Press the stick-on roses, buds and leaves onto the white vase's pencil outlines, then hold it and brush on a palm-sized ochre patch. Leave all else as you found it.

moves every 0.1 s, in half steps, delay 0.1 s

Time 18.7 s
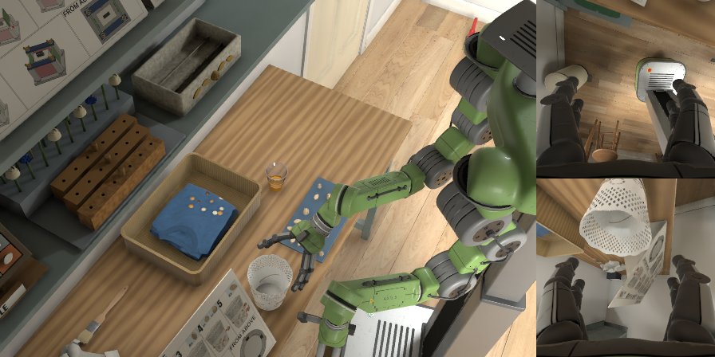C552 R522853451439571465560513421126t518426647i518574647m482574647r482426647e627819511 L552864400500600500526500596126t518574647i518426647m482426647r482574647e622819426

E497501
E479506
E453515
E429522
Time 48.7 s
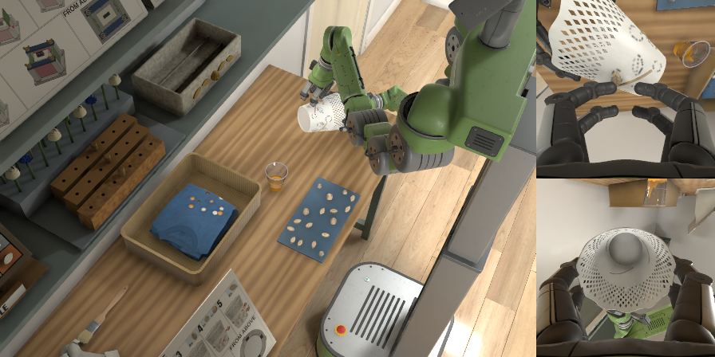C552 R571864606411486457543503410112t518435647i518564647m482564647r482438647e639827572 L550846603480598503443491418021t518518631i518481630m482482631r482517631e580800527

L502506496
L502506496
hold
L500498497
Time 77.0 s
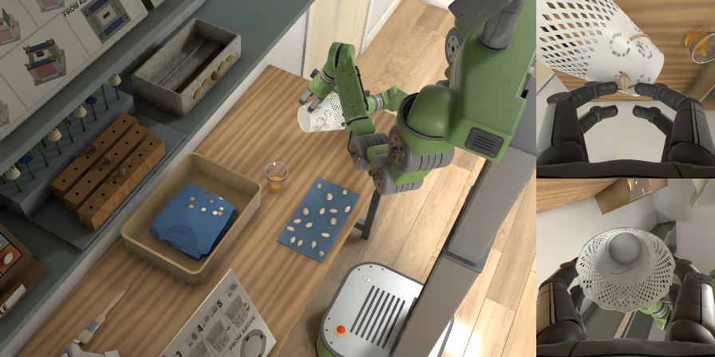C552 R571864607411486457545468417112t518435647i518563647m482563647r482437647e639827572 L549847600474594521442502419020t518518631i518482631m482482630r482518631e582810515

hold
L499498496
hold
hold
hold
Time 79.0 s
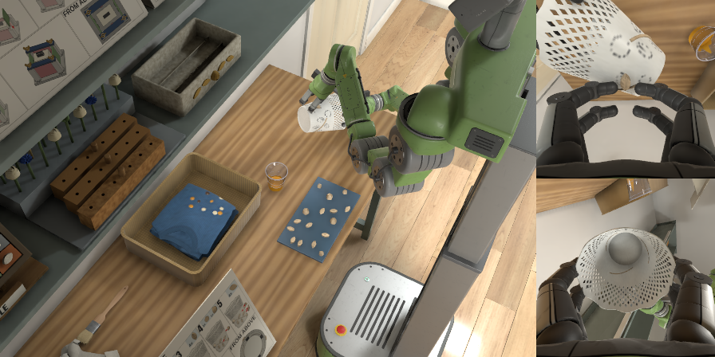C552 R571864606411486457545468417112t518435647i518563647m482563647r482437647e639827572 L549847600475594524438504421020t518518631i518482631m482482630r482518631e583811513

hold
L500500497t500495500i500506500m500505500r500495500
hold
Lr500495499
Lt500497500i500506499m500505500r500494499
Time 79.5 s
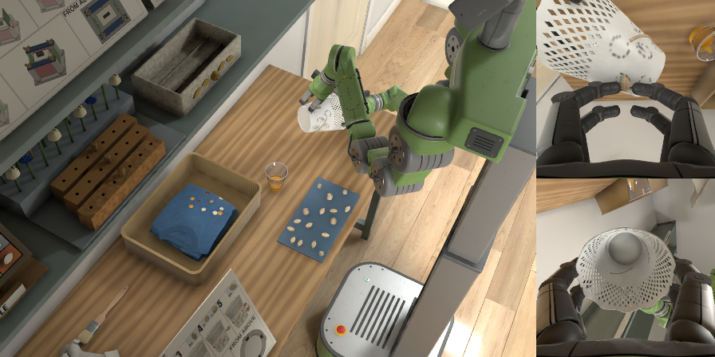C552 R571864606411486457545468417112t518435647i518563647m482563647r482437647e639827572 L549847600475594525438504421011t518514631i518487631m482486630r482514631e583811513

Lt500497500i500506500m500505500r500495500
Lt500497500m500505500r500495500
Lt500501499i500500499m500505500r500495500
Lm500505500r500495500
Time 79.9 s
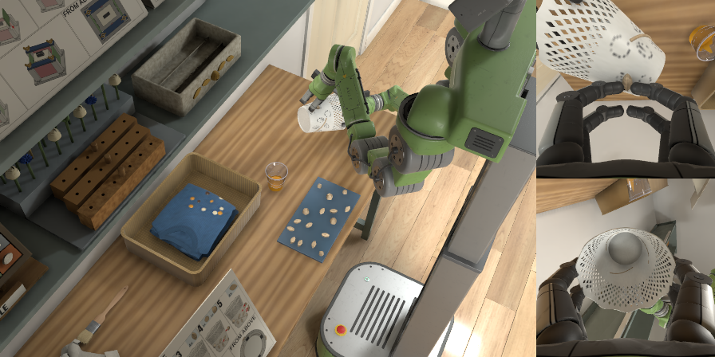C552 R571864606411486457545468417112t518435647i518563647m482563647r482437647e639827572 L549847600475594525438504421008t518513632i518490632m482492630r482508631e583811513

Lt500498498i500504497m500501499r500499499
Lt500495498i500508496m500504497r500496497
Lt500494498i500509496m500505496r500495496
Li500510496
L502496496
L502494496i500508495m500503498r500497498
L500490497t500495497i500508495
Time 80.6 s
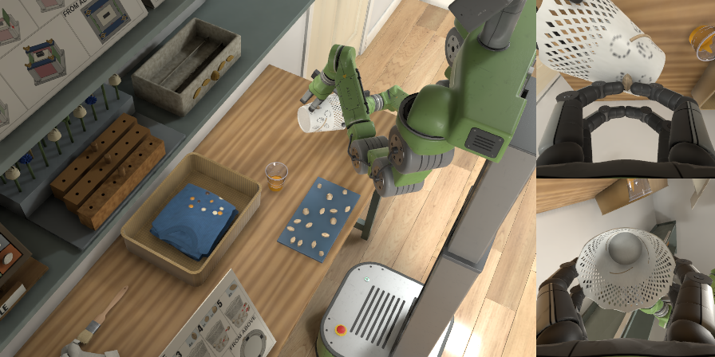C552 R571864606411486457545468417112t518435647i518563647m482563647r482437647e639827572 L549847600475594525439504421008t518513631i518490632m482494629r482506629e583811513

L500486497
L500486497i500509495m500504498r500496498
L502490496i500508495m500503498r500497498
hold
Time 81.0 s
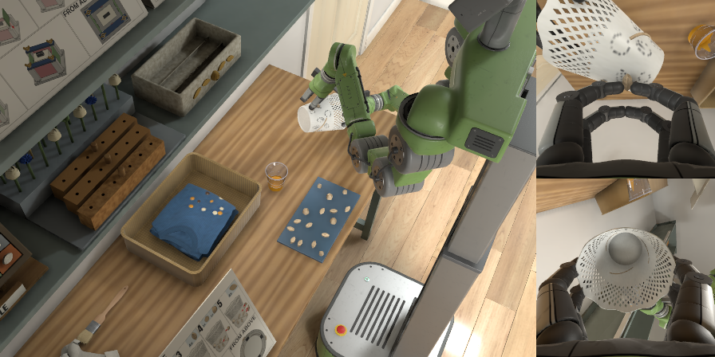C552 R571864607411486457545468417112t518435647i518563647m482563647r482437647e639827572 L549845600475594525438504421008t518513631i518490632m482494629r482506629e583810513

hold
hold
L504500505497498500500
L506502510494496500500
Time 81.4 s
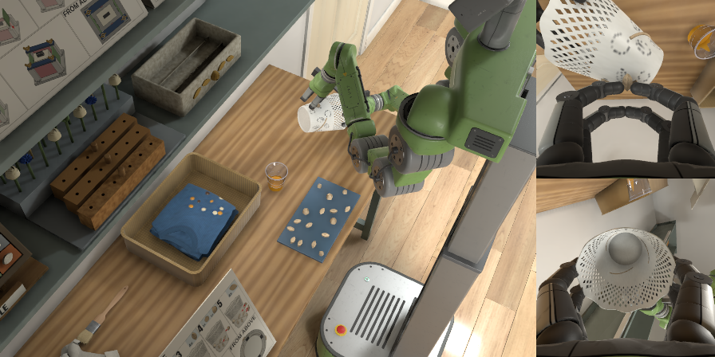C552 R571864606411486457545468417112t518435647i518563647m482563647r482437647e639827572 L549844600475594524439504421008t518513631i518490632m482494629r482506629e583810514

L506504510496496501500
L504506502
L502506496
L500506494
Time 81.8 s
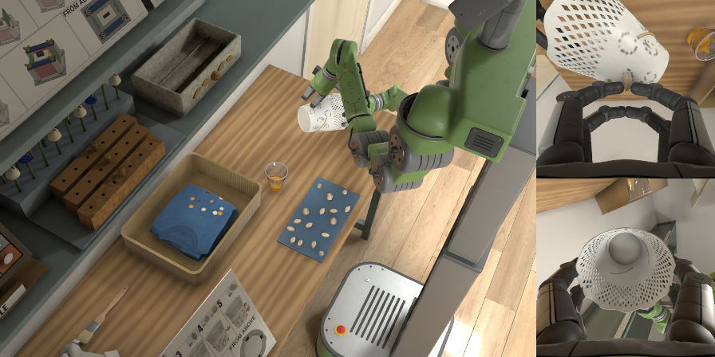C552 R571864607411486457545468417112t518435647i518563647m482563647r482437647e639827572 L550846602474594521440502420008t518513631i518490632m482494629r482506629e583809516

hold
hold
hold
Lt500496498i500506497m500502499r500498499
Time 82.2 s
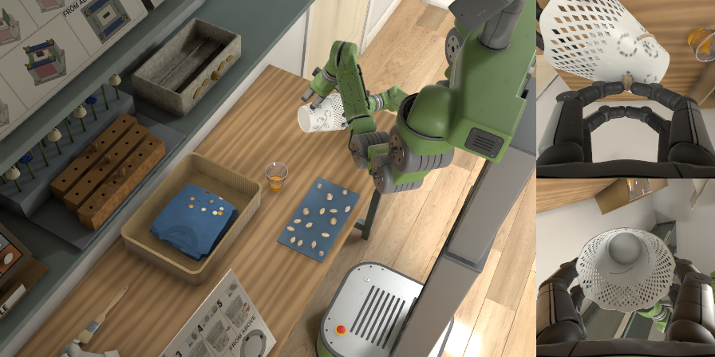C552 R571864606411486457545468417112t518435647i518563647m482563647r482437647e639827572 L550846602474594521440502420008t518513631i518490632m482494629r482506629e583809516

L502496496t500499499i500502499m500501500r500499500
Lt500501500i500499500m500499500r500501500
L500496494t500502500i500498500m500499500r500501500
L497492497t500502500i500497500m500498500r500502500
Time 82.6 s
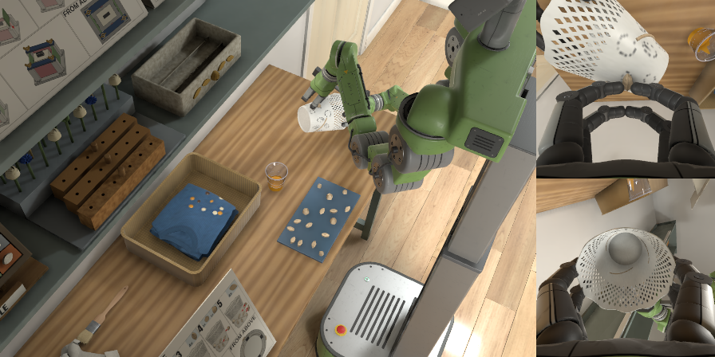C552 R571864606411486457545468417112t518435647i518563647m482563647r482437647e639827572 L550846602474594521440502420009t518514631i518489631m482492629r482507629e583809516

L496486495t500505499i500493499m500493500r500508500
L490488488i500493500m500491501r500510501
L486496480t500502500i500495500m500492501
Rt500527503 L489504483m500495501
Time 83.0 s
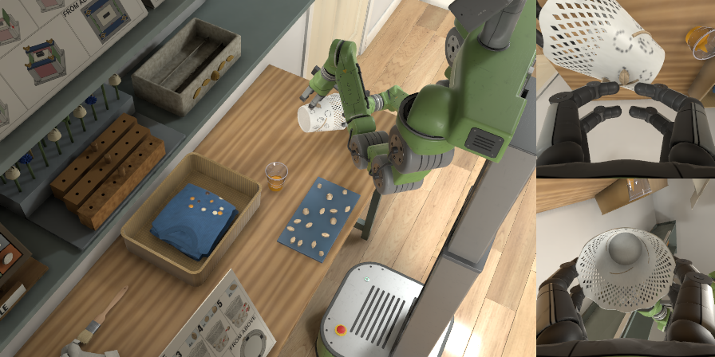C552 R571864607411486457545468417112t518435647i518563647m482563647r482437647e639827572 L548844600474594522440502420020t518519631i518483631m482485630r482516630e582809515

L495506491i500499499
L500508497r500501500
L502506499
hold
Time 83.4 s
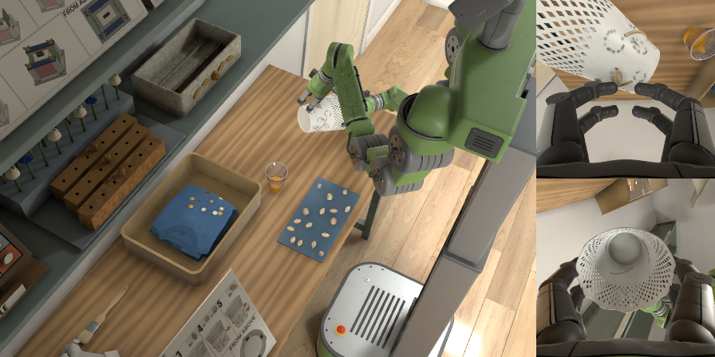C552 R571864606411486457545468417112t519435647i518563647m482563647r482437647e639827572 L547846599474594521440502420020t518518631i518482630m482483631r482518630e582810514

hold
L502494496i500500501
L503488497
L508490504
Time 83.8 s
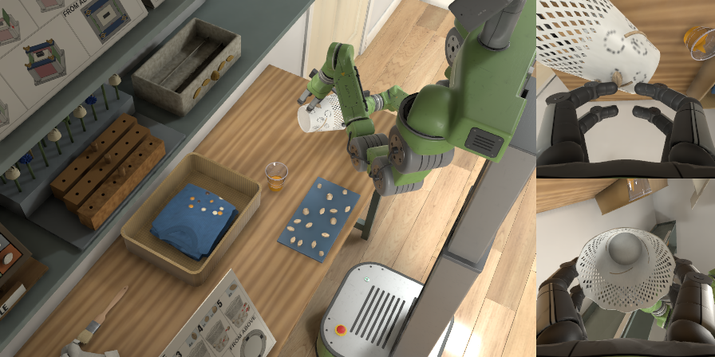C552 R571864607411486457545468417112t519435647i518563647m482563647r482437647e639827572 L548846599474594521440502420020t518518631i518482631m482483631r482518630e582810514

L512496508
L510506505
L504508499
L502506496
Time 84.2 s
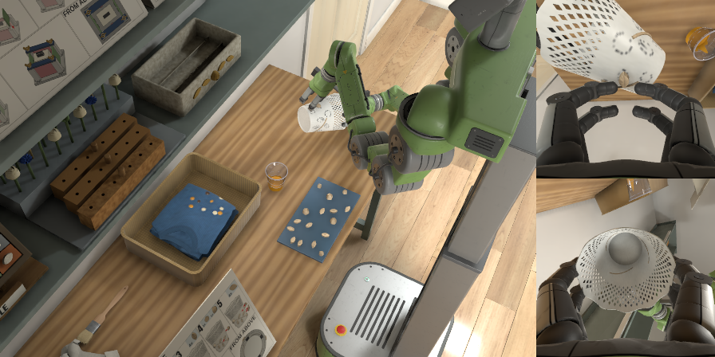C552 R571864607411486457545468417112t519435647i518563647m482563647r482437647e639827572 L549846601474594521440501420020t518518631i518482631m482483631r482518630e583809515

hold
L499500496
hold
hold
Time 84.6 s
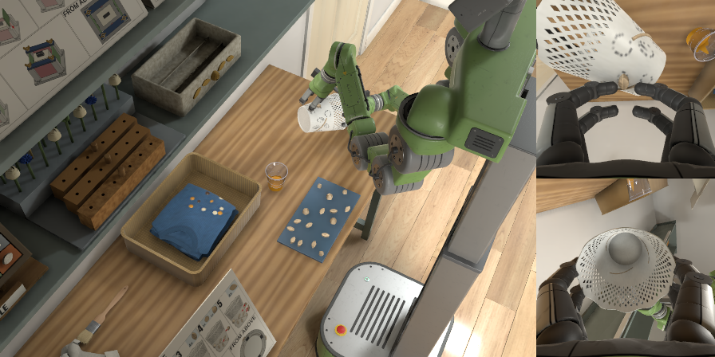C552 R571864606411486457545468417112t519435647i518563647m482563647r482437647e639827572 L549847601474594521440502420020t518518631i518482631m482483631r482518630e583809515

hold
L499498493
L497498490
hold
L498498494
Li500501499
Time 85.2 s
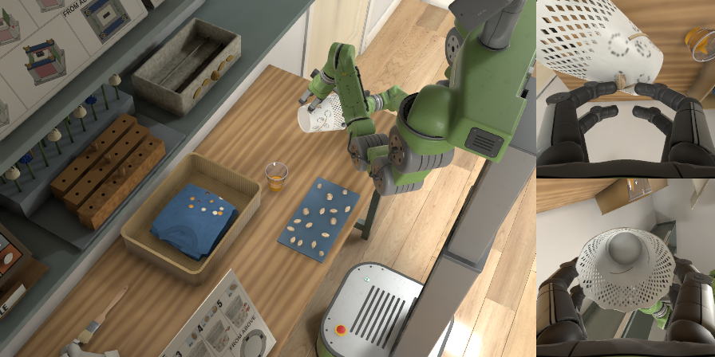C552 R571864606411486457545468417112t519435647i518563647m482563647r482437647e639827572 L548847600474594522440502420021t518518631i518481631m482483631r482518630e582810514

hold
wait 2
L499498496
hold
Li500503498
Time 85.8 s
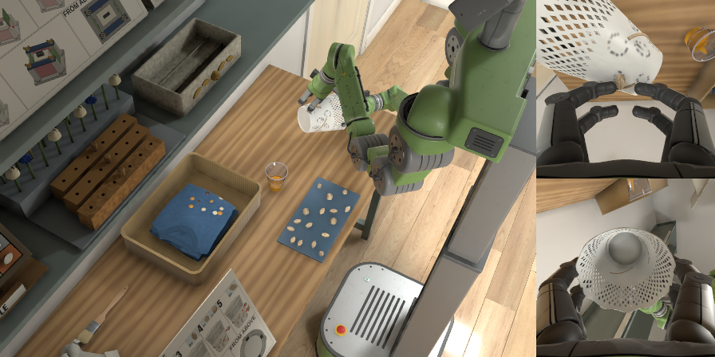C552 R571864606411486457545468417112t519435647i518563647m482563647r482437647e639827572 L548847600474594521440502420022t518518631i518480631m482483631r482518630e582810514

hold
hold
L504498499i500500501
L506500500i500499501
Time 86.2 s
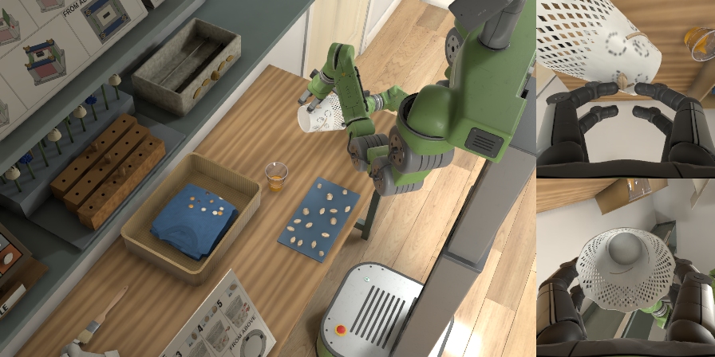C552 R571864607411486457545468417112t519435647i518563647m482563647r482437647e639827572 L548847600474594521440502420019t518518631i518483630m482483631r482518630e582810514

hold
Lt500500499
L499498496
L498498494
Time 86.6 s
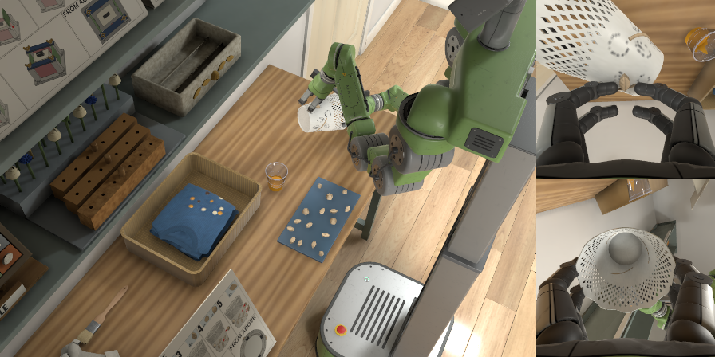C552 R571864607411486457545468417112t519435647i518563647m482563647r482437647e639827572 L548847600474594521440502420020t518518630i518482630m482483631r482518630e582810515

hold
L500498494
hold
hold
hold
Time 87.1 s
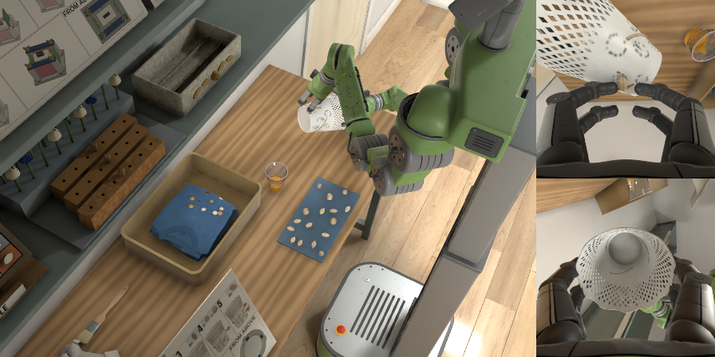C552 R571864606411486457545468417112t519435647i518563647m482563647r482437647e639827572 L548847600474594521440502420020t518518630i518482630m482483631r482518630e582810514

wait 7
L502492499
L502488499
L504492499503502497500
L506500498504502499500
L503504497504502499500
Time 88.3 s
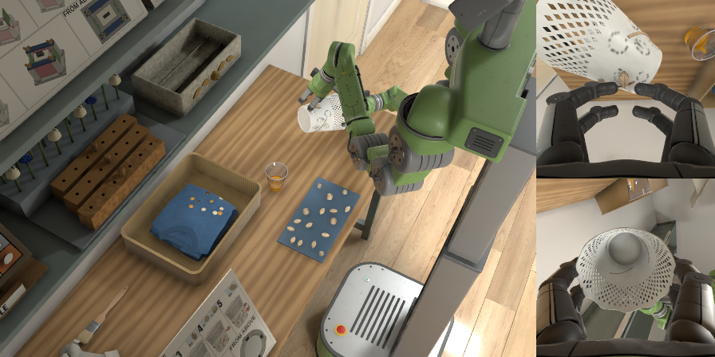C552 R571864607411486457545468417112t519435647i518563647m482563647r482437647e639827572 L549846600475594523440503420020t518518630i518482630m482483631r482518630e582810514

L503504497
hold
hold
hold
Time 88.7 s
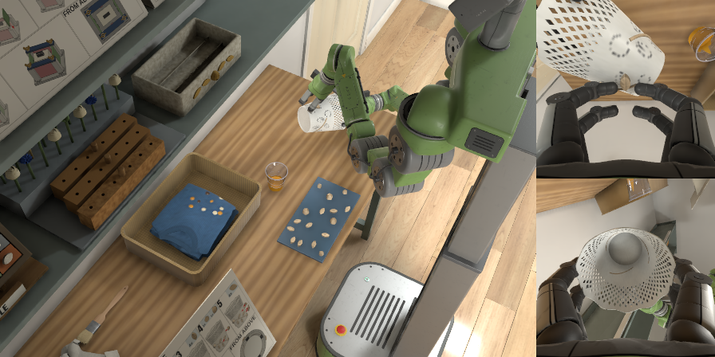C552 R571864606411486457545468417112t519435647i518563647m482563647r482437647e639827572 L549846600475594524439504421020t518518630i518482630m482483631r482518630e582810513

L500500497t500495500i500505500m500505500r500495500
hold
Li500505500m500505500r500495500
Lt500497500i500505500m500505500r500495500
Lt500497500i500505500m500505500r500495500
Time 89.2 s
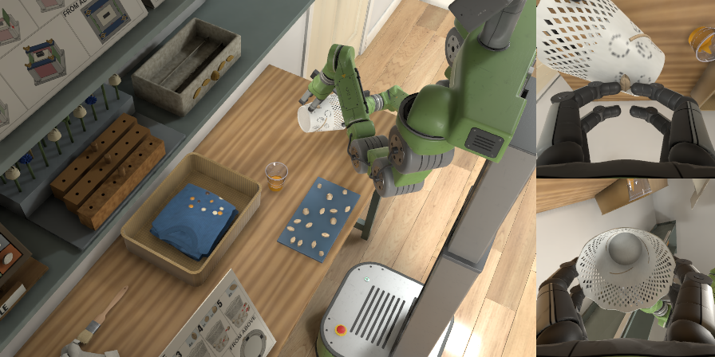C552 R571864606411486457545468417112t519435647i518563647m482563647r482437647e639827572 L549847600475594524439504421010t518513630i518487630m482487631r482513630e582810513

Lt500497500i500505500m500505500r500495500
Lt500501500i500500499m500505500r500495500
Li500500499m500505500r500495500
Lt500497498i500505497m500503498r500497498
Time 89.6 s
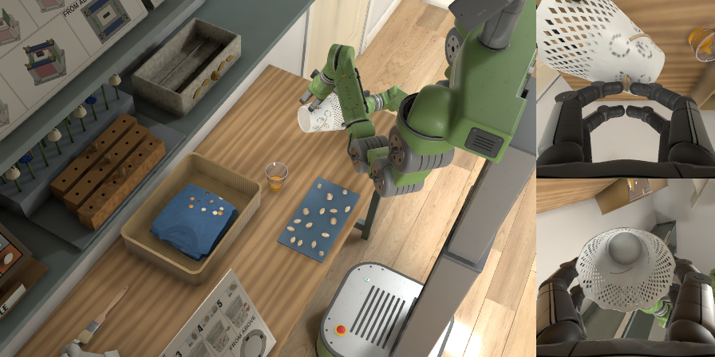C552 R571864606411486457545468417112t519435647i518563647m482563647r482437647e639827572 L549847600475594524439504421008t518513631i518489631m482493631r482507631e582810513

Lt500493497i500510496m500507495r500493495
Lt500490495i500514493m500511492r500489492
Ri501457501m501460501r501537501 Lr500490493
L500496497
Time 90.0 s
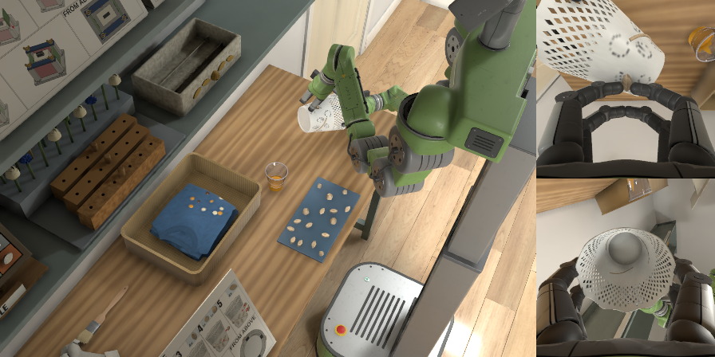C552 R571864606411486457545468417112t519435647i518563647m482563647r482437647e639827572 L549847600475594524439504421008t518513631i518489631m482494630r482506629e582810513

L500494497
L500490497
L502486496
L502488496
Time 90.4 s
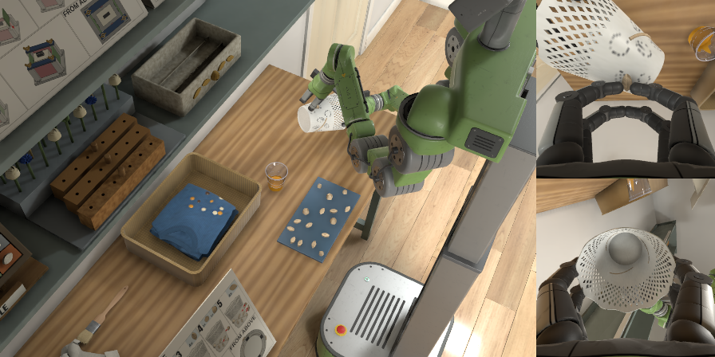C552 R571864606411486457545468417112t519435647i518563647m482563647r482437647e639827572 L549845600475594524439504421007t518512632i518489631m482494630r482506629e582810514

L502492496
hold
hold
hold
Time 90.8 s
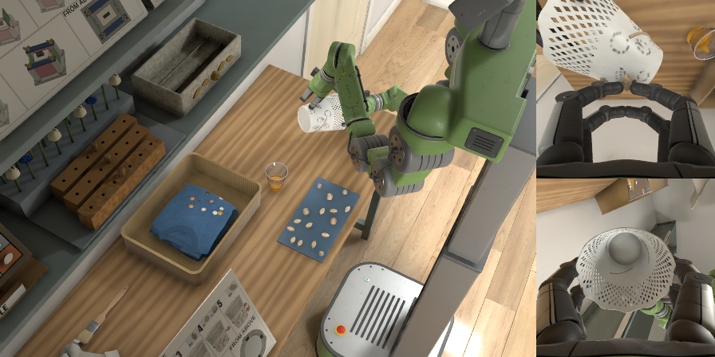C552 R571864606411486457545468417112t519435647i518563647m482563647r482437647e639827572 L549844600475594524439504421007t518512632i518489631m482494630r482506629e582810514

L507500505498500501500
L512502511494498502500
L511504509
L504506502
L500506497
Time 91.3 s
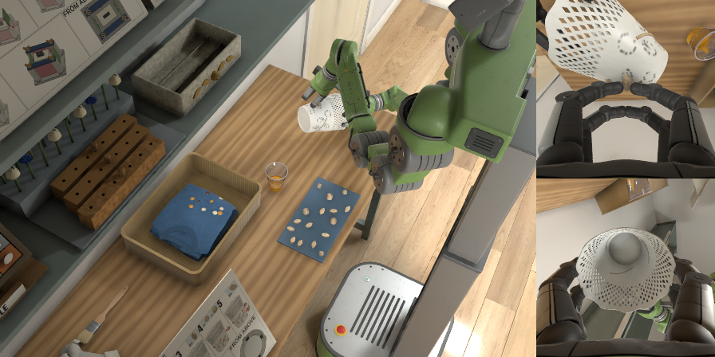C552 R571864607411486457545468417112t519435647i518563647m482563647r482437647e639827572 L550845602474594521440501420007t518512632i518489631m482494630r482506629e583808516

L499506496
hold
Ri501456501m501460501r501537501
Ri501456501m501460501r501537501
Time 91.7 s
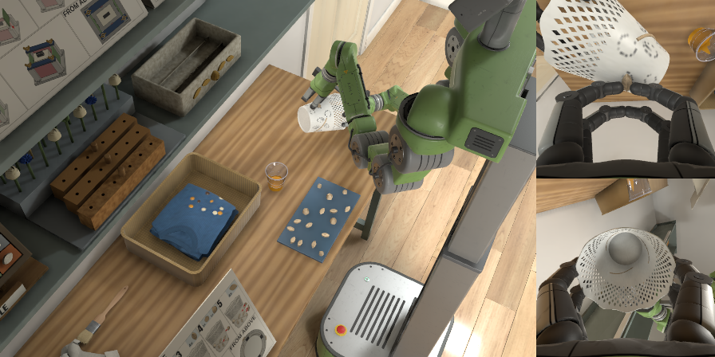C552 R571864606411486457545468417112t519435647i518563647m482563647r482437647e639827572 L550846602474594521440502420007t518512632i518489631m482494630r482506629e583809516

Ri501457501m501460501r501537501
Ri501457501m501460501r501537501 Lt500493496i500511494m500508496r500492496
Ri501457501m501460501r501537501 Lt500497499i500504498m500503499r500497499
Ri501456501m501460501r501537501 L502496496t500501500i500499500m500499500r500501500
Ri501456501m501460501r501537501 L500496494t500502500
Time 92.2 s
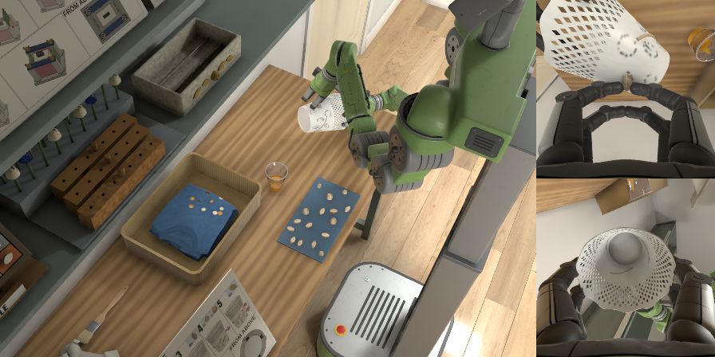C552 R571864607411486457545468417112t519435647i518563647m482563647r482437647e639827572 L550846602474594521440501420007t518513632i518489631m482494630r482506630e583809516

Ri501457501m501460501r501537501 Lt500503500i500497500m500498500r500502500
Ri501457501m501460501r501537501 L497492497t500505500i500495500m500493500r500507500
Ri501457501m501460501r501537501 L496486498t500505499i500493499m500490500r500510500
Ri501457501m501460501r501537501 L489488491t500503499m500491500
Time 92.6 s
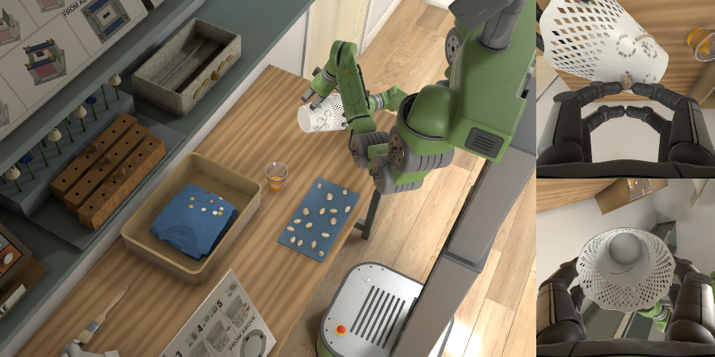C552 R571864606411486457545468417112t519435647i518563647m482563647r482437647e639827572 L550846602474594521440501420013t518516632i518487631m482491630r482509630e583809516

Rt499528503i501457501m501460501r501537501 L484496482
Ri501457501m501460501r501537501 L487504482i500499500
Ri501456501m501460501r501537501 L497506490t500499500r500501501
Ri501456501m501460501r501537501 L502508496
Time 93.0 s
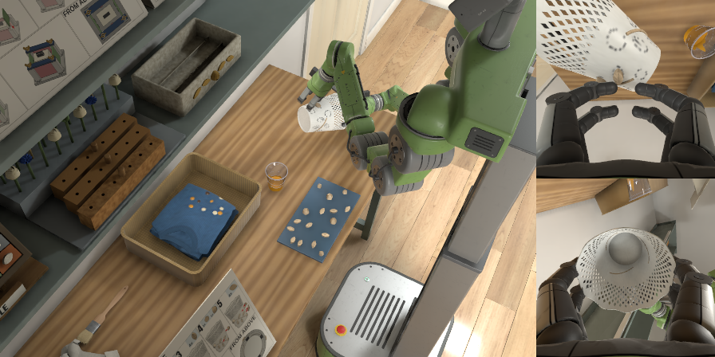C552 R571864606411486457545468417112t518435647i518563647m482564647r482438647e639827572 L547845600474594521440502420021t518519631i518482630m482483630r482517630e582809514

Ri501456501m501460501r501537501 L503506497
Ri501457501m501460501r501537501 L502504499
Ri501457501m501460501r501537501
Ri501457501m501460501r501537501 L500494497
